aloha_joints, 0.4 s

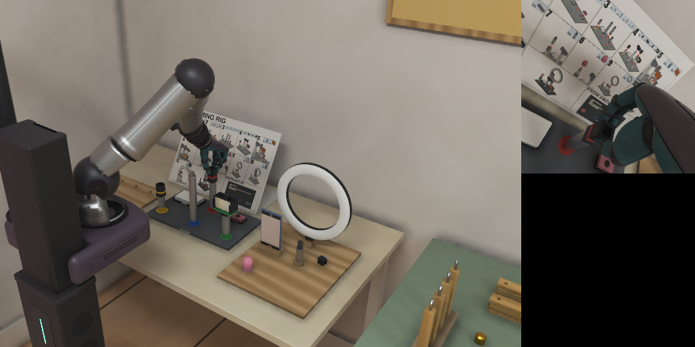R joints 36 48 53 112 73 -33 -91, 570 53 917, 1 -1 -100, 100 0 1, 19, tips 16 28 124, 24 61 126, 7 62 125, -10 43 56, -22 42 51. Torso joints 704. Base. Camera -679 -1016 1781, 72 50 -47, 58 -81 2
[0.622, 0.832, 0.926, 1.948, 1.277, -0.582, -1.580, 0.20, 0.016, 0.028, 0.124, 0.024, 0.061, 0.126, 0.007, 0.062, 0.125, -0.010, 0.043, 0.056, -0.022, 0.042, 0.051, 0.704, 0.000, 0.000, 0.000]

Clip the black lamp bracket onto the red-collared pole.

[0.619, 0.839, 0.922, 1.946, 1.269, -0.583, -1.576, 0.30, 0.015, 0.021, 0.124, 0.024, 0.067, 0.126, 0.007, 0.068, 0.125, -0.010, 0.043, 0.056, -0.021, 0.041, 0.052, 0.704, 0.000, 0.000, 0.000]
